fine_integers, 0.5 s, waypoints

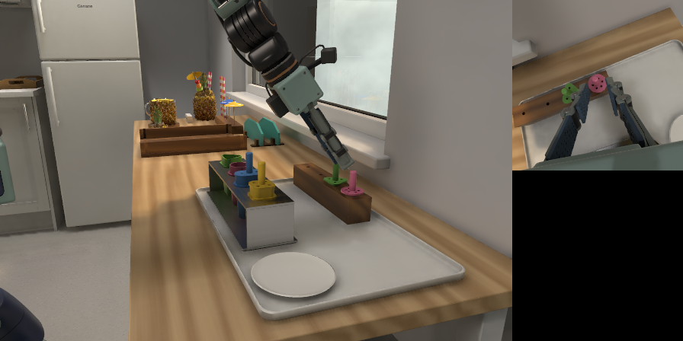R 617 -192 135, 52 -26 -81, -44 -90 1, 32. Camera 64 -686 323, 57 77 -29, 81 -59 -1
61658,-19246,13525,27872,-6437,8955,3153

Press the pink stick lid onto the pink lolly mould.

62686,-19368,12895,27803,-6413,9072,3153
